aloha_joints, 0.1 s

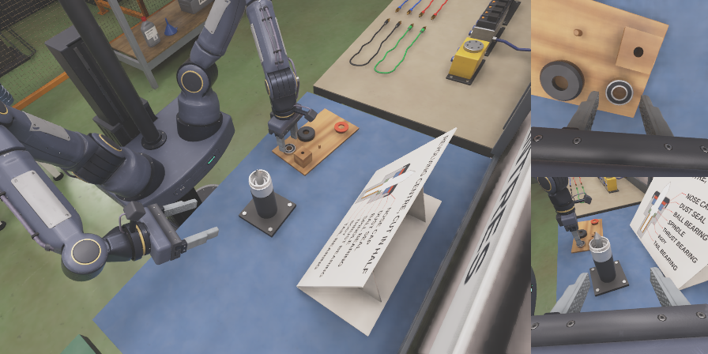R joints 11 15 -8 100 49 72 -116, 467 -184 245, 24 86 -45, 96 -27 0, 80. L joints 30 26 37 119 -47 52 38, 386 221 52, 1 0 -100, 0 -100 0, 54. Torso joints 505. Base. Camera 850 -328 832, -45 41 -79, 79 60 -14
[0.518, 0.453, 0.643, 2.076, -0.817, 0.905, 0.668, 0.49, 0.195, 0.268, -0.144, 1.749, 0.857, 1.259, -2.020, 0.72, 0.505, 0.000, 0.000, 0.000]

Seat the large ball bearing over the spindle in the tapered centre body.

[0.528, 0.455, 0.657, 2.075, -0.821, 0.912, 0.672, 0.49, 0.195, 0.268, -0.144, 1.748, 0.857, 1.260, -2.020, 0.72, 0.505, 0.000, 0.000, 0.000]
